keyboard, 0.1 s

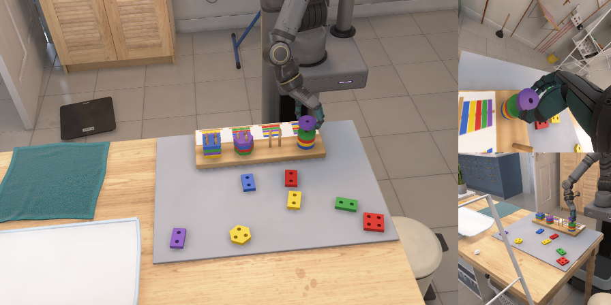R 177 941 1063, 0 100 1, 76 0 -65, 46, tips 13 9 104, 18 67 105, 3 67 105. Base. Camera 1813, -4 70 71, 100 5 0

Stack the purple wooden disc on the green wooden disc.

> f1 x15
